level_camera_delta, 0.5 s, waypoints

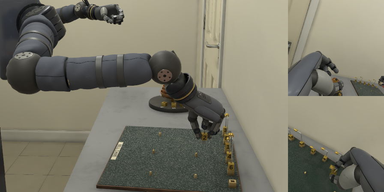R 149 381 950, 0 96 29, 100 0 0, 2, tips 15 35 124, 17 58 126, 7 45 63, -10 43 56, -22 41 51. L -112 180 1673, 31 36 -88, -92 33 -19, 12, tips 15 -28 124, 16 -65 125, 6 -44 74, -10 -40 66, -21 -39 59. Base. Camera 491, 0 29 96, 100 0 0

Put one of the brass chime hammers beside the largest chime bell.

R480470620516476501498t501515495i501485495m500500500r500499500l501499500 L504502496498501502501t500500500i500500500m500500500r500500500l500500500
